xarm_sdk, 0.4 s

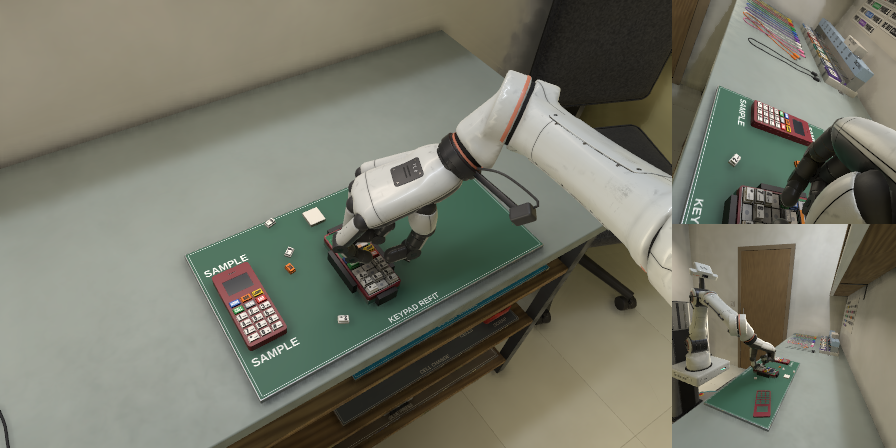R 612 -41 50, 2 7 -100, 38 92 7, 4, tips 25 48 155, 25 85 157, 9 61 104, -14 58 91, -30 55 83. Base. Camera 262 267 688, 53 -35 -77, -50 -86 5
arm.set_servo_cartesian([611.5, -40.9, 50.3, 175.9, -0.3, 157.3])
arm.set_gripper_position(27)
arm.move_thumb(24.8, 47.7, 155.1)
arm.move_index(25.1, 85.5, 156.6)
arm.move_middle(9.1, 61.2, 103.6)
arm.move_ring(-14.2, 57.8, 91.4)
arm.move_little(-30.1, 54.9, 83.2)
base.move(0.0, 0.0, 0.0)

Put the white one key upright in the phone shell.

arm.set_servo_cartesian([614.4, -83.5, 50.7, 176.0, 0.3, 130.4])
arm.move_thumb(24.7, 47.3, 154.9)
arm.move_index(25.1, 85.0, 156.8)
arm.move_middle(9.1, 62.1, 105.4)
arm.move_ring(-14.2, 56.9, 93.9)
arm.move_little(-30.2, 55.8, 84.7)
